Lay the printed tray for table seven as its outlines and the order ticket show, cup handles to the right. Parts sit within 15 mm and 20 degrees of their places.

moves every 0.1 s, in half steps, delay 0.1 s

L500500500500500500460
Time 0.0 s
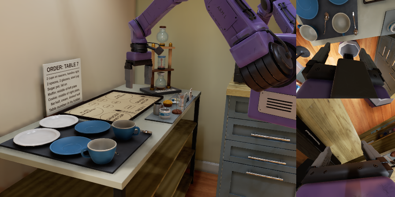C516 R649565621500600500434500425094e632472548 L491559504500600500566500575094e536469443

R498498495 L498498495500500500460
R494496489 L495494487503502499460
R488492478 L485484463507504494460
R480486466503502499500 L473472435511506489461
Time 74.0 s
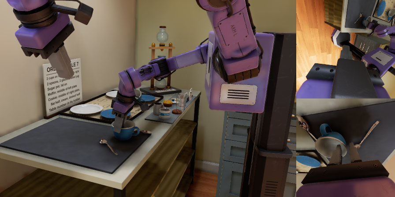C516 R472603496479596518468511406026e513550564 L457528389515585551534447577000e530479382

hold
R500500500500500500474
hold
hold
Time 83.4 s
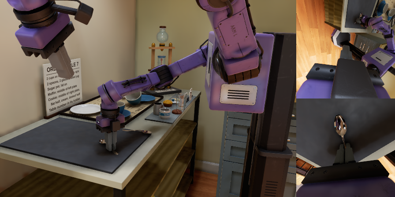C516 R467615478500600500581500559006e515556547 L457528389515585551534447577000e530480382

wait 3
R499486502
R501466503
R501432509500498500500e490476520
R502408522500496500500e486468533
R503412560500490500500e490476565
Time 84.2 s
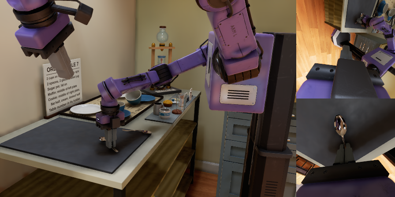C516 R467611479500600500581500559006e514555548 L457528389515585551534447577000e530480382

R505432602500486500500e499486601
R507458633500482500500e511496624
R509472651501480498500e523500631
R509480655501478498500e533500629
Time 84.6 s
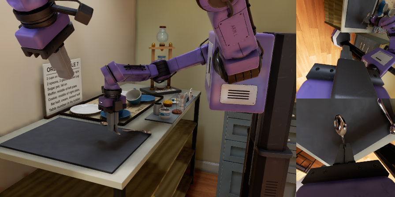C516 R467598494499600499576501565006e514552567 L457528389515584551534447577000e530480382

R510482654501478498500e542498624
R510482654501480498500e549496616
R510482654501480498500e556494610
R509482655503480499500e561492603
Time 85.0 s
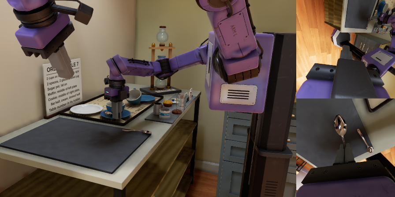C516 R469595515499600499569501572006e520552582 L457528389515584551534447577000e530480382

R509482655503480499500e566490597
R510482654503480499500e569488589
R510482654501480498500e572488582
R510482654500480500500e572484576
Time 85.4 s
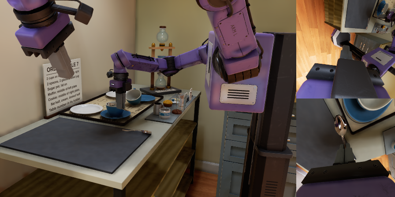C516 R470592540500600500561500579006e530551597 L457528389515584551534447577000e530480382

R508482653500480500500e572484567
R508482653500480500500
R508482653501480498500
R508480653503480499500e563458552
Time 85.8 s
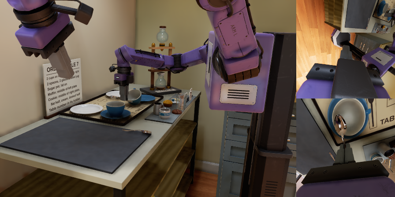C516 R472589567500600499550501586006e544547611 L457528389515585551534447577000e530480382

R509486649502480501500e559454546
R507518629502482501500e553470535
R507556603500486500500e542496520
R504598564e526522504
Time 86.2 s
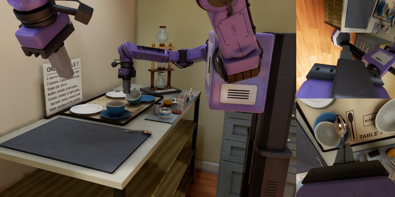C516 R473588590500600500541500591006e553542617 L457528389515585551534447577000e530480382

R501618533e515536495
R500608511e508536492
R500582500
R501546498
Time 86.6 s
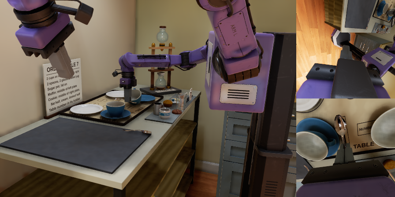C516 R474604596501600500538500592006e555546617 L457528389515585551534447577000e530480382

R501522498
hold
hold
hold
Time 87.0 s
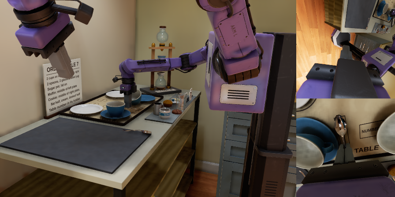C516 R474610596500600500538500592006e555548616 L457528389515585551535447577000e530480382

hold
R500514500
R500530500
R500538500
R500532500500500500510
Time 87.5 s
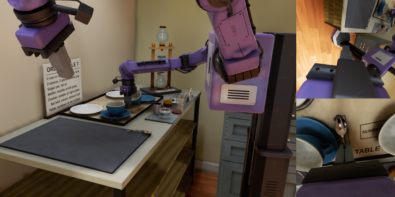C516 R474613596501600500538500592006e554549616 L457528389515585551534447577000e530480382

R500520500502500501508
hold
hold
hold
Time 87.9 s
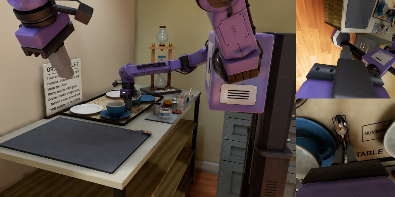C516 R474616596500600500538500592014e554550615 L457528389515585551534447577000e530480382

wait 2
R500482500
R500460500
R500420500500498500500e504474510
R501390498e504468512
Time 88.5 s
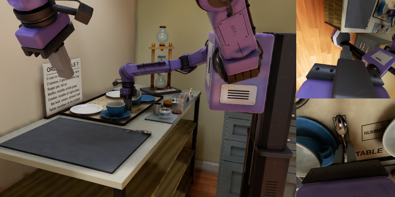C516 R473612596500600501538499592014e554548616 L457528389515585551534447577000e530480382

R503370482e500464511
R508370460498498499506e492464508
R513392421498496499500
R520420389
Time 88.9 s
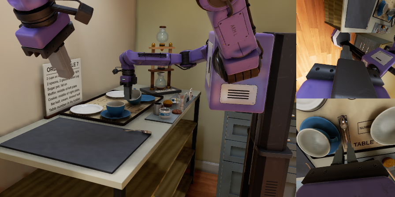C516 R474595594500600500538500593019e554543617 L457528389515585551534447577000e530480382

R524454365500496500500
R526478355e454504476
R527494351501496498500e448512470
R528502349e440516462
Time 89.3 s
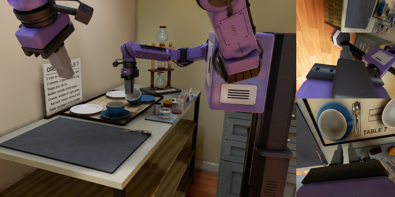C516 R477585575499600500536500593020e550541616 L457528389515585551534447577000e530480382

R528506349498496499500e436514456
R528510349498496499500e431514447
R527516351e431518441
R526526355e433524433
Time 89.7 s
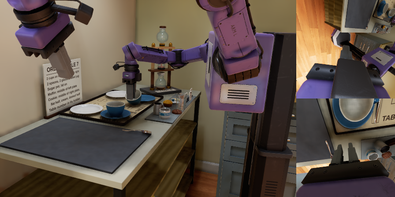C516 R482586547500600500534500594020e537544607 L457528389515585551534447577000e530480382

R523552373500498500500e447538435
R520578396500496500500e464552440
R515584428e484552454
R510570456e497544471
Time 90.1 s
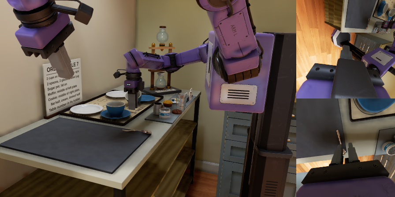C516 R485594527500600501532499595020e529550597 L457528389515585551534447577000e530480382

R504544480
hold
hold
hold
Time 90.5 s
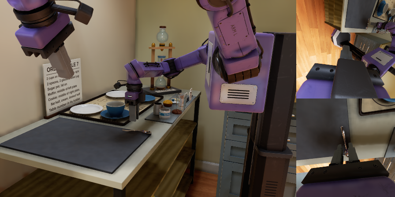C516 R486602523500600501532499595020e529554595 L457528389515585551534447577000e530480382

hold
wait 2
R500518500
R499538497
R501560498
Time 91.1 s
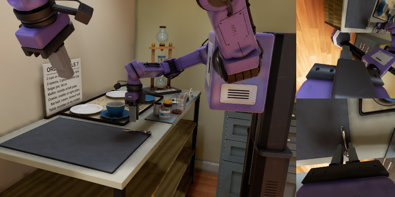C516 R486603523500600500532500595020e530555595 L457528389515585551534447577000e530480382

R501566498e516538492
R500558500
R500542500
R500522500
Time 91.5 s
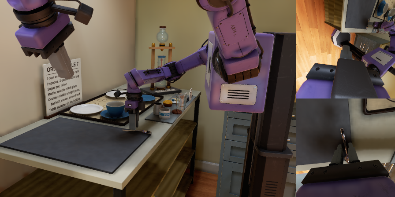C516 R486612523501600501531499595020e531559593 L457528389515585551534447577000e530480382

hold
hold
R500500500500500500480
R500500500
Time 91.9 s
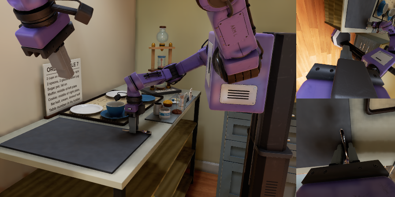C516 R486615523500600500532500595020e532560593 L457528389515585551534447577000e530480382

hold
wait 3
R500490500
R500476500
R501442503499506502500e491472511
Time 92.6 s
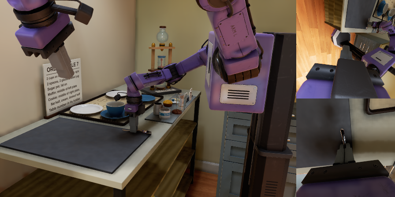C516 R486615523500600500532500595006e532560593 L457528389515585551534447577000e530480382

R502416510500514500500e488458519
R504414532500528500500e500452532
R507432555500538500500e515452547
R510458576500548500500e534462558
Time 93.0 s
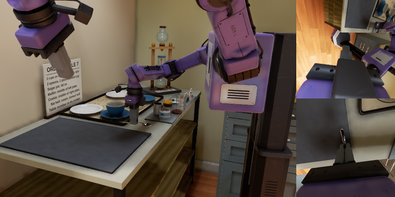C516 R486602525500600500540500592006e531553598 L457528389515584551534447577000e530480382

R512476585500552500500e546470560
R511486587501552498500e552474558
R511490587501552498500e555476555
R511492587501552498500e556474552
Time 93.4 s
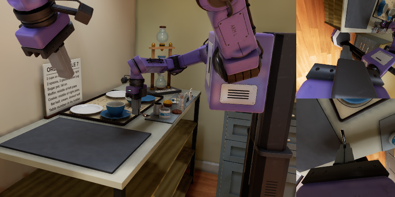C516 R488598537499600500561500579006e537549605 L457528389515585551534447577000e530480382

R511492587500552500500e560474549
R511492589500552500500e562472548
R511492589500552500500e562472543
R512492590501552498500e560472538
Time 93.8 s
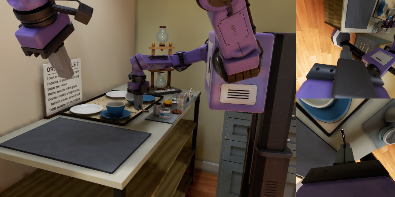C516 R490597551500600500581500558006e546545613 L457528389515584551534447577000e530480382

R511492587501552498500
R511492587500552500500
R511492587500552500500
R511490589500552500500
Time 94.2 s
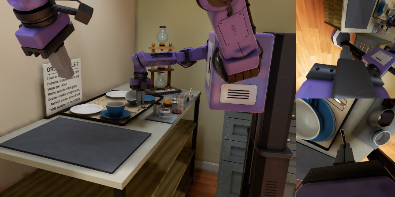C516 R492596567500600500596500529006e559539620 L457528389515585551534447577000e530480382

R511490589500552500500
R511490587500554500500
R513492588501552498500
R513492588501552498500
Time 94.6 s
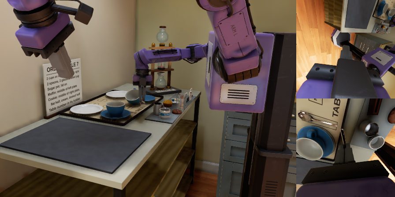C516 R494594581500600500600500500006e567534623 L457528389515585551534447577000e530480382

R513492588500552500500
R511492589502552501500
R511492587500552500500
R511492587500552500500
